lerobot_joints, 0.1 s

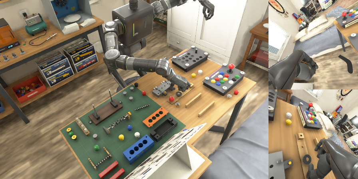R joints 94 37 -84 69 95 -55 -16, 658 -176 857, 0 0 -100, 71 70 0, 30, tips 16 16 107, 16 78 107, 6 44 74, -10 40 66, -22 39 60. L joints 141 101 -101 125 77 -91 38, 369 463 993, 0 -1 -100, -95 -31 0, 0, tips 12 -44 121, 24 -47 125, 7 -54 126, -10 -42 61, -22 -40 55. Torso joints 195. Base. Camera 1192 -866 1735, -59 40 -70, 63 77 -10
{"right_j1.pos": 93.9, "right_j2.pos": 36.7, "right_j3.pos": -84.5, "right_j4.pos": 68.7, "right_j5.pos": 95.0, "right_j6.pos": -55.4, "right_j7.pos": -15.7, "right_grip.pos": 31, "right_thumb_x.pos": 16.1, "right_thumb_y.pos": 16.0, "right_thumb_z.pos": 107.1, "right_index_x.pos": 16.1, "right_index_y.pos": 78.1, "right_index_z.pos": 107.5, "right_middle_x.pos": 6.2, "right_middle_y.pos": 43.6, "right_middle_z.pos": 74.3, "right_ring_x.pos": -9.8, "right_ring_y.pos": 40.4, "right_ring_z.pos": 65.8, "right_little_x.pos": -21.6, "right_little_y.pos": 39.3, "right_little_z.pos": 59.5, "left_j1.pos": 141.0, "left_j2.pos": 101.0, "left_j3.pos": -101.0, "left_j4.pos": 124.6, "left_j5.pos": 76.9, "left_j6.pos": -91.3, "left_j7.pos": 38.5, "left_grip.pos": 0, "left_thumb_x.pos": 12.3, "left_thumb_y.pos": -44.3, "left_thumb_z.pos": 121.0, "left_index_x.pos": 23.7, "left_index_y.pos": -47.4, "left_index_z.pos": 124.7, "left_middle_x.pos": 6.5, "left_middle_y.pos": -53.6, "left_middle_z.pos": 126.2, "left_ring_x.pos": -10.1, "left_ring_y.pos": -41.7, "left_ring_z.pos": 60.8, "left_little_x.pos": -21.7, "left_little_y.pos": -40.2, "left_little_z.pos": 55.0, "t1.pos": 194.5, "forward.pos": 0.0, "left.pos": 0.0, "turn_left.pos": 0.0}

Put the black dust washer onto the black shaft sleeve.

{"right_j1.pos": 93.0, "right_j2.pos": 36.9, "right_j3.pos": -86.1, "right_j4.pos": 69.0, "right_j5.pos": 95.1, "right_j6.pos": -53.0, "right_j7.pos": -15.8, "right_grip.pos": 31, "right_thumb_x.pos": 16.0, "right_thumb_y.pos": 16.1, "right_thumb_z.pos": 106.9, "right_index_x.pos": 16.1, "right_index_y.pos": 78.2, "right_index_z.pos": 107.4, "right_middle_x.pos": 6.3, "right_middle_y.pos": 43.6, "right_middle_z.pos": 74.1, "right_ring_x.pos": -10.0, "right_ring_y.pos": 40.8, "right_ring_z.pos": 65.0, "right_little_x.pos": -21.4, "right_little_y.pos": 39.3, "right_little_z.pos": 59.6, "left_j1.pos": 141.0, "left_j2.pos": 100.9, "left_j3.pos": -101.0, "left_j4.pos": 124.6, "left_j5.pos": 76.9, "left_j6.pos": -91.3, "left_j7.pos": 38.5, "left_grip.pos": 0, "left_thumb_x.pos": 12.4, "left_thumb_y.pos": -42.9, "left_thumb_z.pos": 121.1, "left_index_x.pos": 23.5, "left_index_y.pos": -46.9, "left_index_z.pos": 125.0, "left_middle_x.pos": 6.1, "left_middle_y.pos": -50.7, "left_middle_z.pos": 124.4, "left_ring_x.pos": -10.1, "left_ring_y.pos": -41.7, "left_ring_z.pos": 60.8, "left_little_x.pos": -21.0, "left_little_y.pos": -40.2, "left_little_z.pos": 54.2, "t1.pos": 194.4, "forward.pos": 0.0, "left.pos": 0.1, "turn_left.pos": 0.0}
